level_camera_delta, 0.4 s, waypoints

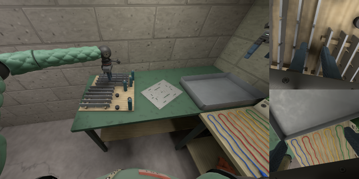R 693 223 502, 0 100 0, 100 0 3, 110. L -202 453 613, 0 100 0, 0 0 -100, 28. Base. Head -2 43. Camera 574, 0 69 72, 100 0 0

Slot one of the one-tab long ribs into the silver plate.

R500501500 L498570507500500500500 B500500500
